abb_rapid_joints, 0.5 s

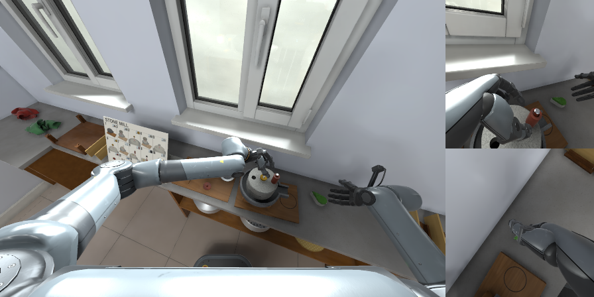R joints -32 46 13 117 54 -63 110, 407 -455 180, 50 64 -58, 1 -68 -73, 9, tips 71 87 86, 30 109 119, 6 116 126, -18 110 120. L joints 52 26 -75 98 49 -38 76, 467 -197 236, -42 -55 -72, -88 44 18, 23, tips 16 -19 124, 26 -74 125, 6 -44 73, -13 -41 65. Torso joints 774. Base. Head 0 50. Camera 127 0 784, 64 0 -77, 0 -100 0
T_ROB_R: MoveAbsJ [-31.7,46.0,13.3,117.2,54.3,-63.5,110.1], vmax, fine, tool0;
T_ROB_R: g_MoveTo 9.1;
T_ROB_R: Set_thumb [70.6,87.2,85.7];
T_ROB_R: Set_index [29.5,109.5,119.1];
T_ROB_R: Set_middle [5.6,116.2,126.2];
T_ROB_R: Set_ring [-18.3,109.7,120.5];
T_ROB_L: MoveAbsJ [52.0,26.1,-74.8,98.3,48.9,-38.2,76.3], vmax, fine, tool0;
T_ROB_L: g_MoveTo 23.0;
T_ROB_L: Set_thumb [16.4,-19.3,123.7];
T_ROB_L: Set_index [26.0,-73.5,124.6];
T_ROB_L: Set_middle [5.6,-44.2,73.0];
T_ROB_L: Set_ring [-13.2,-40.5,65.0];
Set_torso [773.5];
Set_base [0.0,0.0,0.0];
Set_head [0.1,50.0];

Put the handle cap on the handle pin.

T_ROB_R: MoveAbsJ [-31.7,46.0,13.2,117.2,54.3,-63.5,110.2], vmax, fine, tool0;
T_ROB_R: g_MoveTo 9.3;
T_ROB_R: Set_thumb [70.8,87.1,85.7];
T_ROB_R: Set_index [29.4,108.9,119.2];
T_ROB_R: Set_middle [5.6,116.4,126.1];
T_ROB_R: Set_ring [-18.2,109.7,120.5];
T_ROB_L: MoveAbsJ [53.0,28.5,-73.7,100.6,51.7,-39.1,75.2], vmax, fine, tool0;
T_ROB_L: g_MoveTo 23.5;
T_ROB_L: Set_thumb [16.5,-19.1,123.7];
T_ROB_L: Set_index [26.3,-73.6,124.5];
T_ROB_L: Set_middle [5.6,-44.2,74.4];
T_ROB_L: Set_ring [-13.2,-40.2,66.4];
Set_head [0.3,50.0];
